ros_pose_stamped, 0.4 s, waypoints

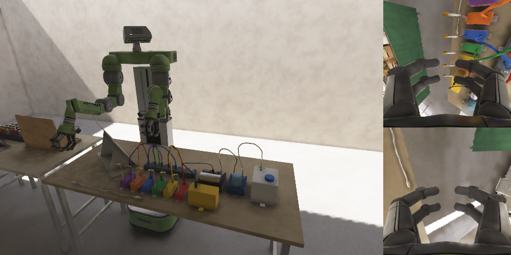R 690 -118 284, 52 -6 -85, 86 2 52, 26, tips 18 -21 131, 18 21 131, -18 21 130, -18 -21 131. L 489 318 333, 52 7 -85, -85 -2 -52, 26, tips 18 21 131, 18 -21 131, -18 -21 131, -18 21 131. Base. Camera 1435 918 827, -87 -32 -38, -34 94 -3
right_pose: {position: {x: 0.6905, y: -0.1180, z: 0.2840}, orientation: {x: 0.679, y: 0.683, z: 0.168, w: 0.211}}
right_gripper: {position: 0.0257}
right_thumb: {thumb_x: 0.0183, thumb_y: -0.0208, thumb_z: 0.1306}
right_index: {index_x: 0.0184, index_y: 0.0209, index_z: 0.1308}
right_middle: {middle_x: -0.0184, middle_y: 0.0207, middle_z: 0.1304}
right_ring: {ring_x: -0.0184, ring_y: -0.0207, ring_z: 0.1309}
left_pose: {position: {x: 0.4893, y: 0.3180, z: 0.3334}, orientation: {x: -0.693, y: 0.668, z: -0.169, w: 0.215}}
left_gripper: {position: 0.0265}
left_thumb: {thumb_x: 0.0180, thumb_y: 0.0213, thumb_z: 0.1310}
left_index: {index_x: 0.0184, index_y: -0.0212, index_z: 0.1307}
left_middle: {middle_x: -0.0184, middle_y: -0.0211, middle_z: 0.1311}
left_ring: {ring_x: -0.0184, ring_y: 0.0212, ring_z: 0.1309}
base: {forward: 0.0000, left: 0.0000, turn_left: 0.000}

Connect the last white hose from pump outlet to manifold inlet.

right_pose: {position: {x: 0.6345, y: -0.1744, z: 0.1660}, orientation: {x: 0.705, y: 0.708, z: 0.002, w: 0.052}}
right_gripper: {position: 0.0259}
right_thumb: {thumb_x: 0.0183, thumb_y: -0.0215, thumb_z: 0.1306}
right_index: {index_x: 0.0184, index_y: 0.0210, index_z: 0.1307}
right_middle: {middle_x: -0.0184, middle_y: 0.0209, middle_z: 0.1302}
right_ring: {ring_x: -0.0184, ring_y: -0.0208, ring_z: 0.1308}
left_pose: {position: {x: 0.4904, y: 0.3167, z: 0.3333}, orientation: {x: -0.693, y: 0.668, z: -0.168, w: 0.215}}
left_gripper: {position: 0.0264}
left_thumb: {thumb_x: 0.0180, thumb_y: 0.0214, thumb_z: 0.1310}
left_index: {index_x: 0.0184, index_y: -0.0212, index_z: 0.1306}
left_middle: {middle_x: -0.0184, middle_y: -0.0211, middle_z: 0.1310}
left_ring: {ring_x: -0.0184, ring_y: 0.0212, ring_z: 0.1308}
base: {forward: 0.0001, left: -0.0001, turn_left: 0.000}
